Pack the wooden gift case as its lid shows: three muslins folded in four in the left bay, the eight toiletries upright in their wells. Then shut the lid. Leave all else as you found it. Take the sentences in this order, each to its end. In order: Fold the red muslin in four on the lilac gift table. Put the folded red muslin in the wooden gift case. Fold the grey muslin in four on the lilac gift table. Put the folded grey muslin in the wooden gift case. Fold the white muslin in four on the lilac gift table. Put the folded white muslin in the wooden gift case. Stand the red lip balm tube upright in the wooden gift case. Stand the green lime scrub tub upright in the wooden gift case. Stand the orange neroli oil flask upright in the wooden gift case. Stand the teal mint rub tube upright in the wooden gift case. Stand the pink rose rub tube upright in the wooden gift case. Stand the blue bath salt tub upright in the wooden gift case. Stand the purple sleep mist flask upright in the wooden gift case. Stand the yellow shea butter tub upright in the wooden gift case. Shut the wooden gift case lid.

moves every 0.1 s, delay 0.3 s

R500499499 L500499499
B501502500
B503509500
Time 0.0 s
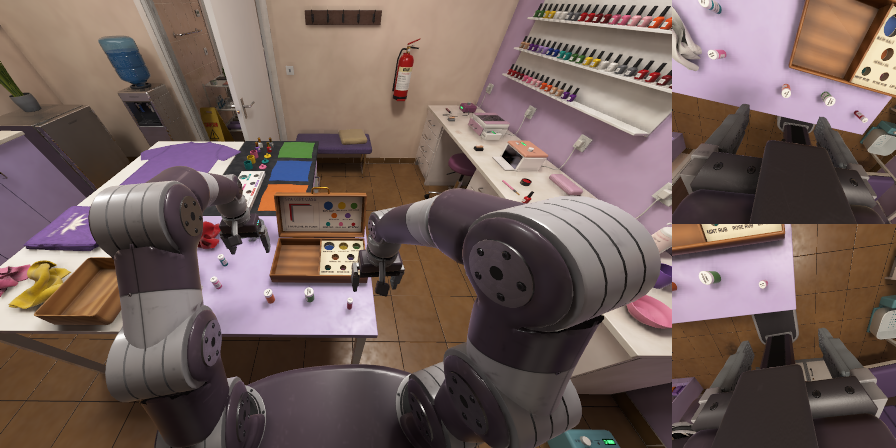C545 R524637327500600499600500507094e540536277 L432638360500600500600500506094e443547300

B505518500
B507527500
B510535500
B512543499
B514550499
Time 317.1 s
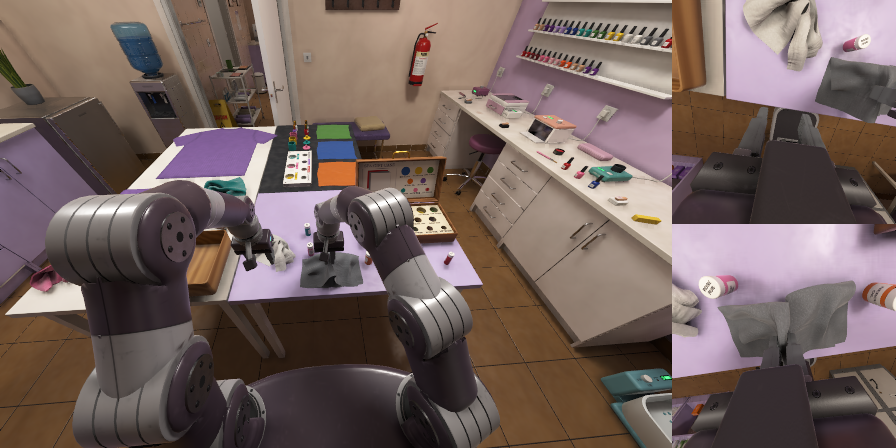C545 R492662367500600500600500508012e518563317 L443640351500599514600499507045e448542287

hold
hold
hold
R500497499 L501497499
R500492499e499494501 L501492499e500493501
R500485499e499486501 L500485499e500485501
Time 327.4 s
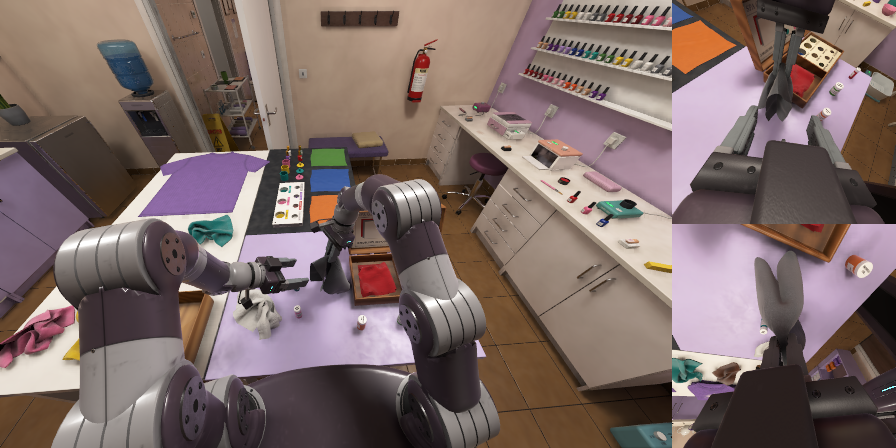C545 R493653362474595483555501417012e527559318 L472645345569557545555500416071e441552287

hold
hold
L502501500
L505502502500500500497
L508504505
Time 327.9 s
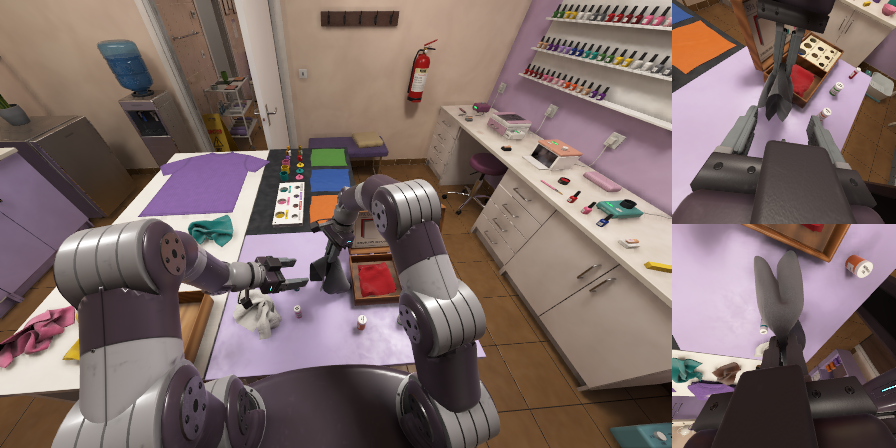C545 R493653362474595483555501417012e527559318 L472645345569557545555500416071e441552287

L509506507
L511508508
L511508508
L511507507
L512507507
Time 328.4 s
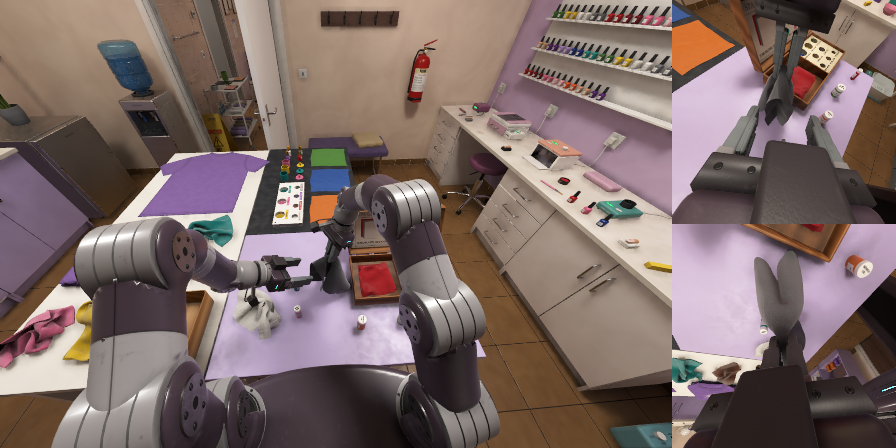C545 R493653362474595483555501417012e527559318 L476649349569557545555500416068e443554291

L512507508
L511508508500500500497
L511507508
L510507507
L508505505
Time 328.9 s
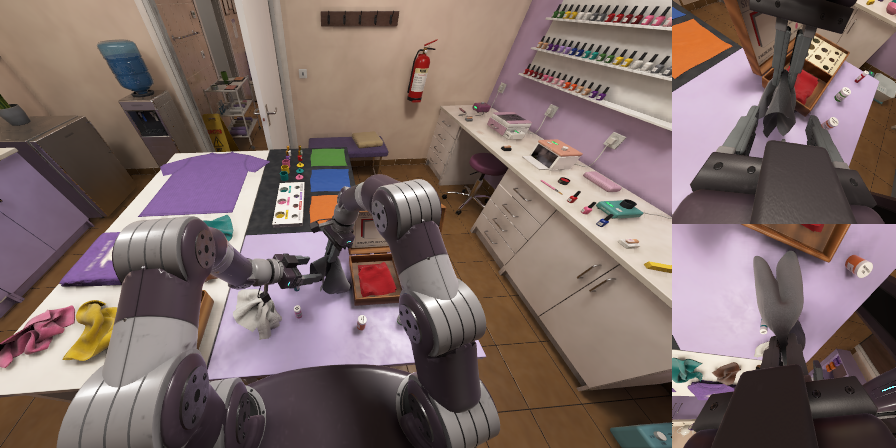C545 R493653362474595483555501417012e527559318 L482653354569557544555500416068e446559296

L505502503
hold
hold
hold
L500500499501500500494
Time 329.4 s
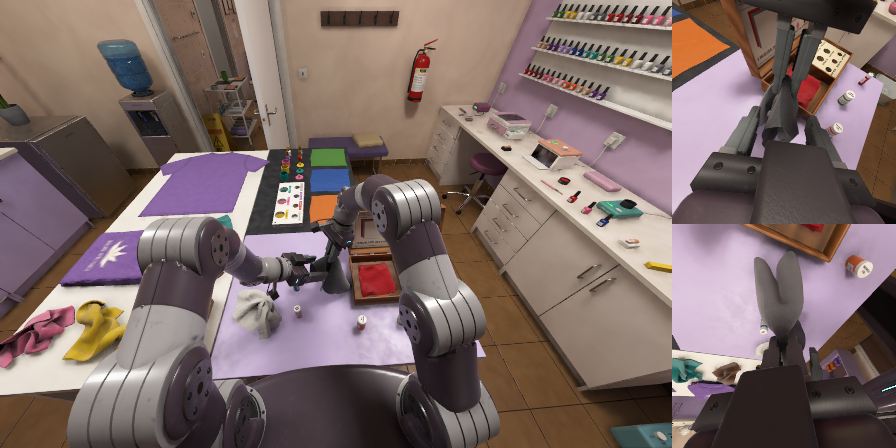C545 R493653362474595483555501417012e527559318 L485656357569557545555499416065e447561299

hold
hold
hold
L501499499500499501483
hold
L500499499500500500490
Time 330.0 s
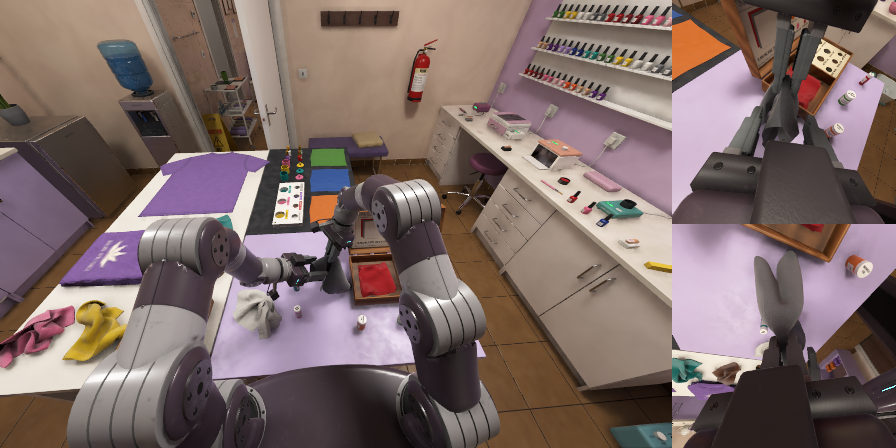C545 R493653362474595483555501417012e527559318 L485656357569557545555500416059e447561299

L500499499500500500490
L500499499500500500490
L500499499500500500490
L500499499500500500490
L501499499500500500490
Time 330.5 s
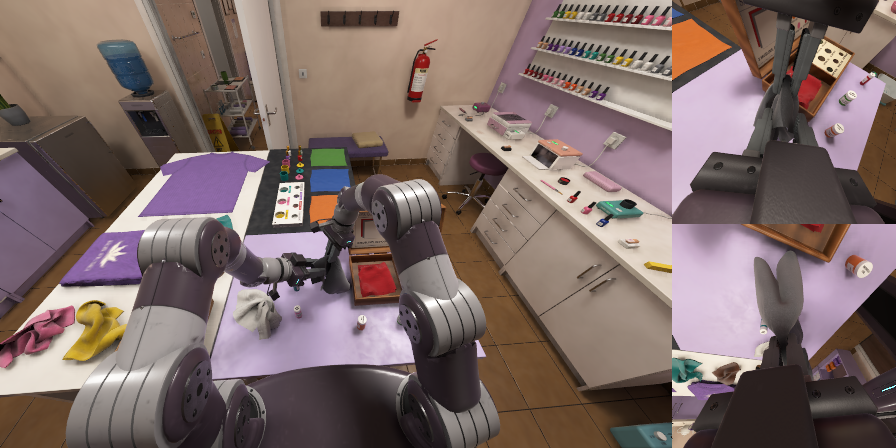C545 R493653362474595483555501417012e527559318 L486656357568558545555500417032e448561299

L501499499500500500490
L500499499501500500494
L500499499501500500495
L500499499500500500500
hold
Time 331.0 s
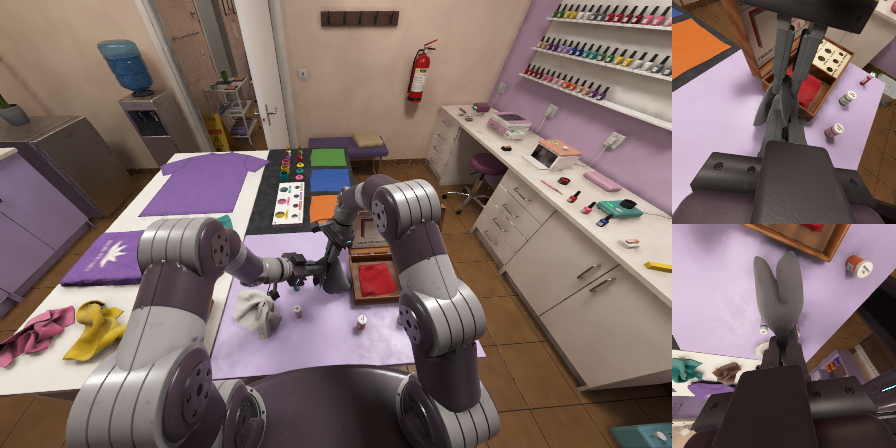C545 R493653362474595483555501417012e527559318 L486656357568557545555500417006e448561299

hold
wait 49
R500499499500500500510
R500499499500500500505
hold
hold
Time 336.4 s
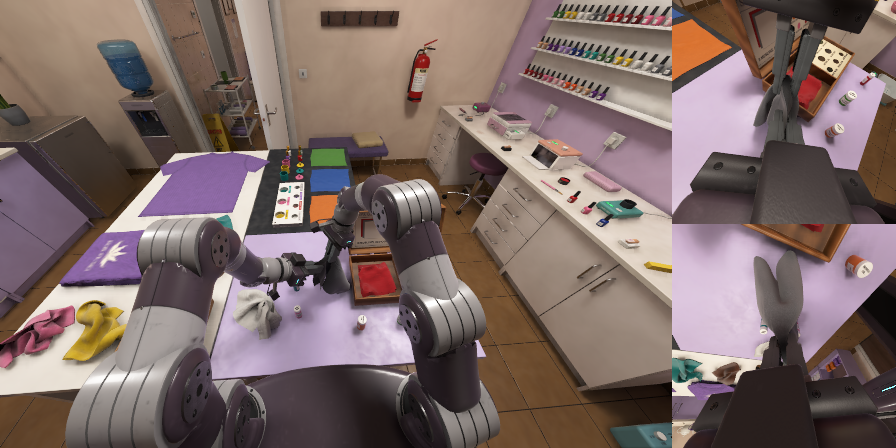C545 R493653362474595483555501417022e527559318 L485656357568557545555501417006e448561299

R501499499501500499530
R502499499502499498500
R506498500504497497500
R512497502507495495500
R519494503509493494500
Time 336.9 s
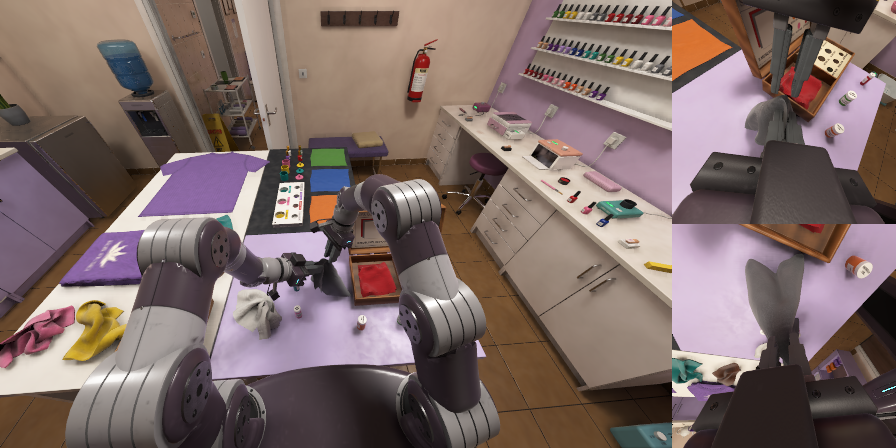C545 R494653362476596485556501417047e526559317 L485656357568557545555500417006e448561299

R524492504510493493500
R526492505510493493500
R524493504509492494500 L500500499499500502500
R523493502507491495500 L500500499498499503500
R522492499504490496500 L500499499498499505500
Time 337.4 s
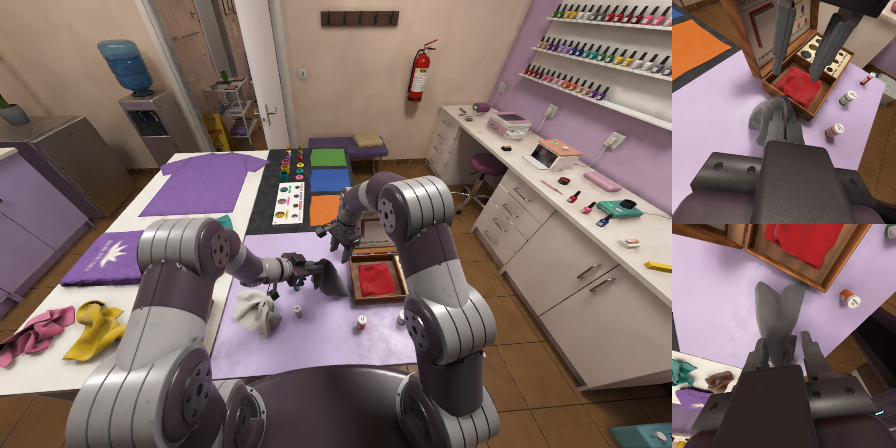C545 R505650365488599499567508426047e529554312 L485656357568558545555500417006e448561299

R522492495503489497500 L500498498497499506500
R523492492503488498500 L500497498497499506500
R522492490503488498500 L500496499497499506500
R522492489502489497500 L500495499497499506500
R523493487502489497500 L500495499497499506500
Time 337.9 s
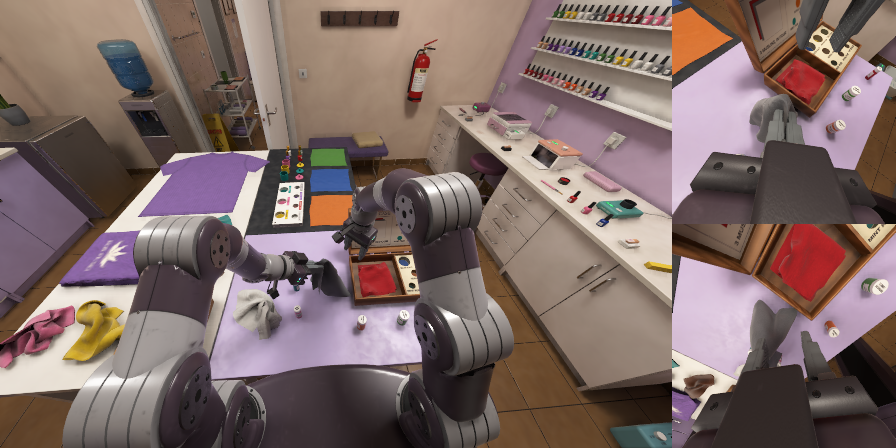C545 R517646363492600506581510443047e534549307 L485655357561566543557502418006e450558296

R523493486503489498500 L500494499497499506500
R523493486503489498500 L501494499497499506500
R523493486503489497500 L500495499497499506500
R522493486502488497500 L500495499497499506500
R522494487502488498500 L500495499497499506500
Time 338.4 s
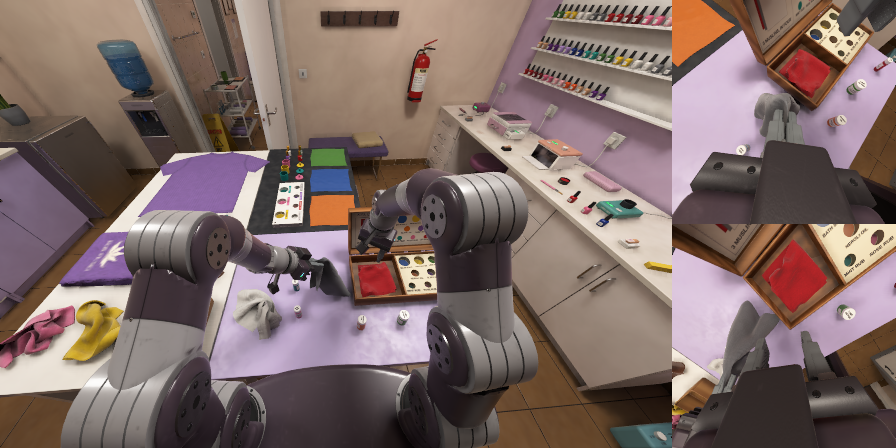C545 R528643357494599510591509460047e540543298 L485653357553574541558503419006e452553294

R522495489503489498500 L501496499496499507500
R521496490503489498500 L501496499496499507500
R521496491503489498500 L500497499496499507500
R521496492503489498500e507494493 L500497499495498507500e503496501
R521496492502489499500 L501497499495498507500
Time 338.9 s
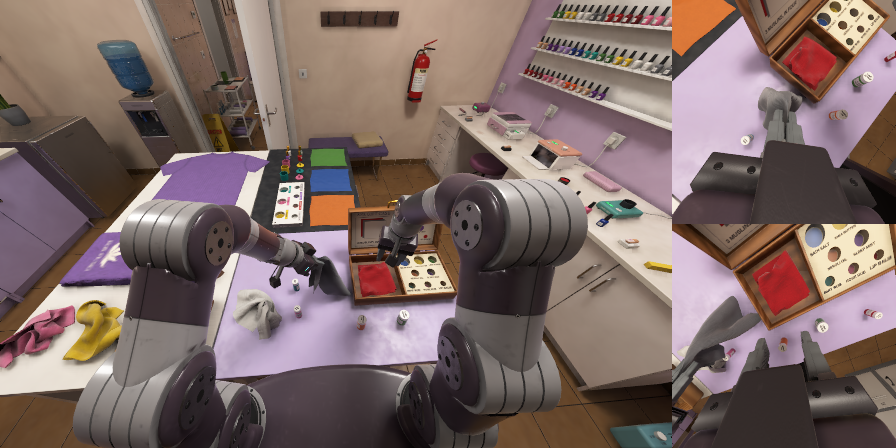C545 R542640351495599515598508484047e544540290 L485650357542584536559505419006e455548293

R520496491502489499500 L501497500495498508500
R520497492503489499500 L502498499495499508500
R520497493503488499500 L502497499495499508500
R520497492503488499500 L502497499495498508500
R520497492503489499500 L502498499495498507500
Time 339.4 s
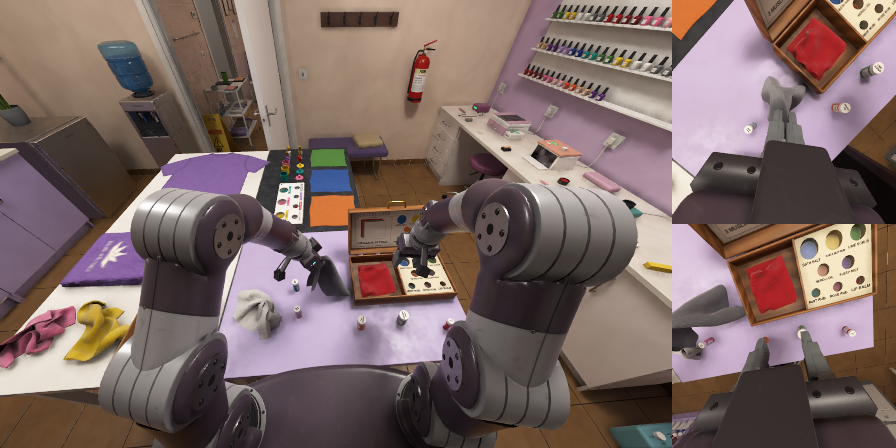C545 R552639347493598518600507503047e548538285 L486650357529591529560506421006e459546295

R519498493503489499500 L502498499495499507500
R518498494503489499500 L502498499495499507500
R515498494502491499500 L501498500496498506500
R510499495501494499500 L500498500498498505500
R505499497501496499500 L499498499499499503500
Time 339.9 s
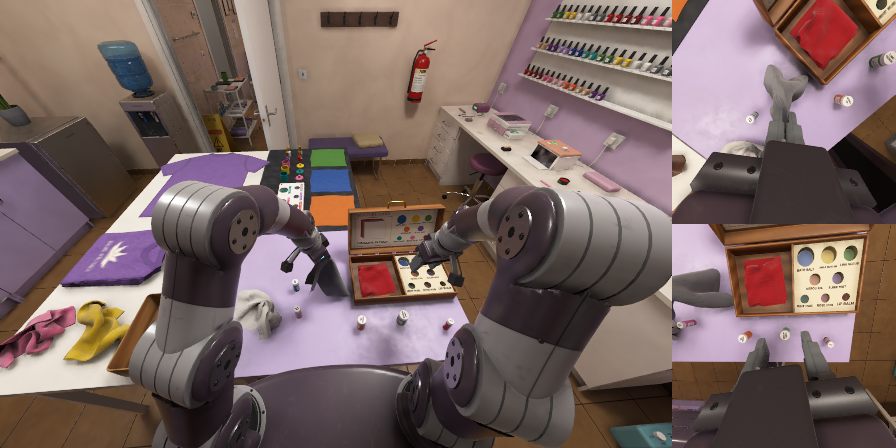C545 R563638344489597522597505525047e551538282 L488649357516597520562506421006e463546297

R502499498
hold
hold
hold
hold
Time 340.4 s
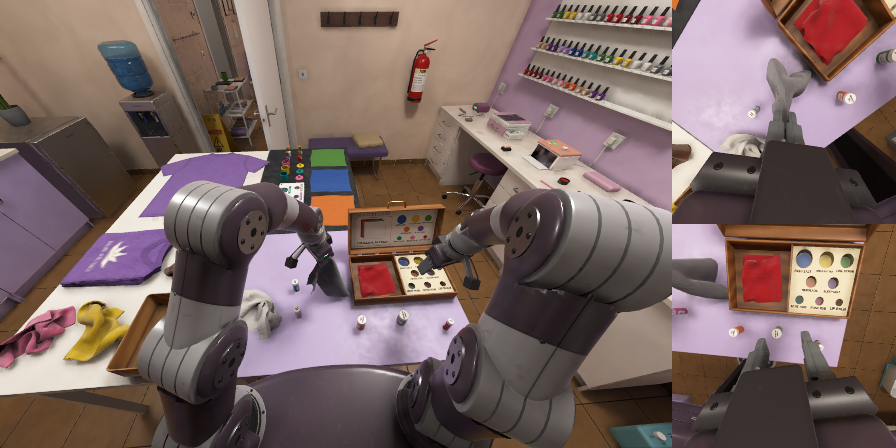C545 R566638343488597523595504532047e553538282 L488649357511598518563507422006e464547298

hold
hold
hold
R498499499
hold
hold
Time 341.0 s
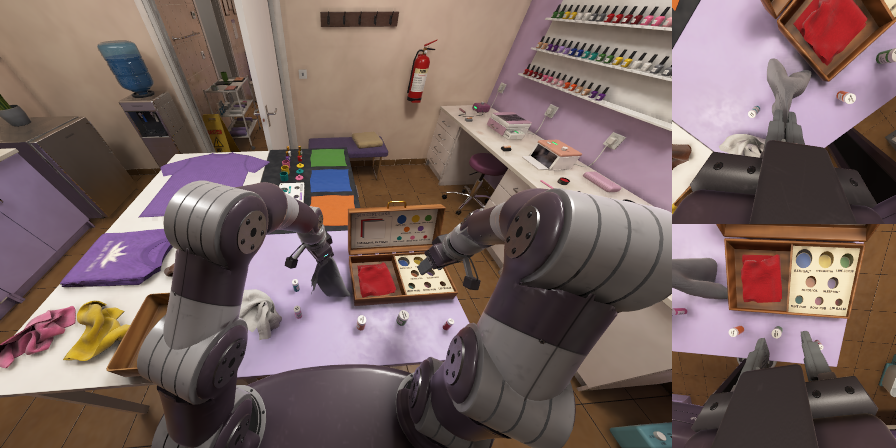C545 R566638343488597523595504532047e552538282 L488649357511598518563507422006e464547298

L499499498
hold
hold
hold
hold
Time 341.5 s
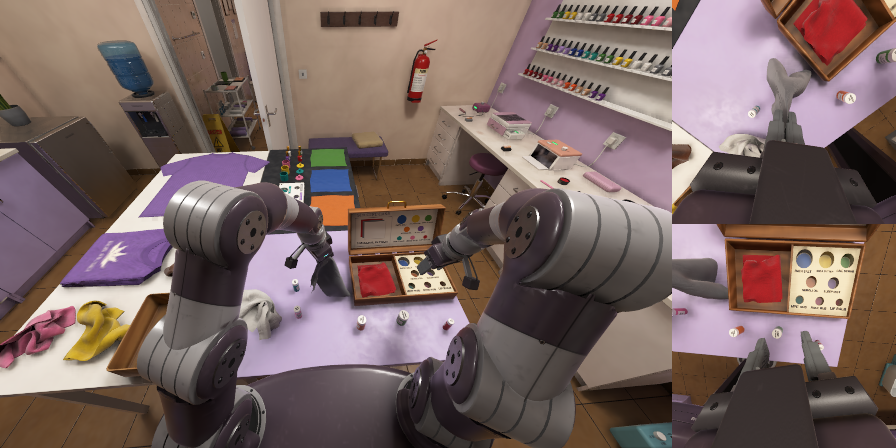C545 R566638343488597523595504532047e552538282 L488649357511598518563507422006e464546298

R500496499 L499496499
R500490498e500491500 L499491499e500492501
R499483498e501483501 L500484499e500485501
R499479499e501478502 L500479499e501479502
R499475499e500477500 L499475498e500476500
R499470499e499475497 L499470499e499474498
R499471499e499476498 L499472499e499476498
